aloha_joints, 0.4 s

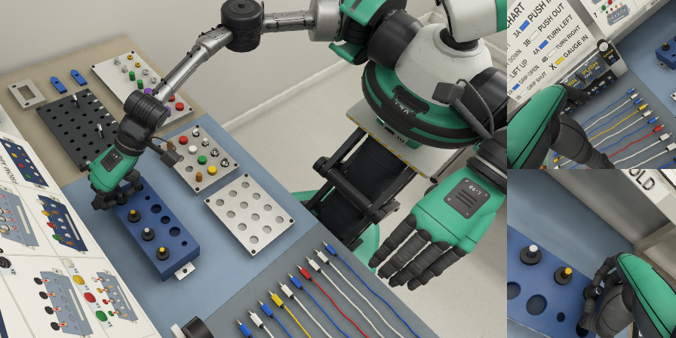R joints 91 38 -86 61 71 -54 28, 704 -259 50, -3 2 -100, 100 1 -2, 11, tips 17 29 105, 18 65 107, 7 45 63, -10 43 56, -22 42 51. L joints 104 55 -61 116 76 -100 55, 471 182 298, 0 0 -100, -100 0 0, 96, tips 15 12 123, 21 -106 124, 4 -106 125, -13 -107 122, -28 -104 102. Torso joints 236. Base. Camera 814 158 727, -47 -37 -80, -74 66 13
[1.808, 0.965, -1.064, 2.029, 1.320, -1.744, 0.965, 1.00, 0.015, 0.012, 0.123, 0.021, -0.106, 0.124, 0.004, -0.106, 0.125, -0.013, -0.107, 0.122, -0.028, -0.104, 0.102, 1.582, 0.669, -1.504, 1.065, 1.241, -0.943, 0.484, 0.12, 0.017, 0.029, 0.105, 0.018, 0.065, 0.107, 0.007, 0.045, 0.063, -0.010, 0.043, 0.056, -0.022, 0.042, 0.051, 0.236, 0.000, 0.000, 0.000]

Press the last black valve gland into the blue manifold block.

[1.809, 0.960, -1.065, 2.021, 1.319, -1.744, 0.961, 1.00, 0.015, 0.012, 0.123, 0.021, -0.106, 0.124, 0.004, -0.106, 0.125, -0.013, -0.107, 0.122, -0.028, -0.104, 0.102, 1.575, 0.660, -1.506, 1.054, 1.243, -0.946, 0.478, 0.00, 0.017, 0.035, 0.103, 0.019, 0.058, 0.105, 0.007, 0.045, 0.064, -0.010, 0.043, 0.057, -0.021, 0.041, 0.052, 0.235, 0.000, 0.000, 0.000]
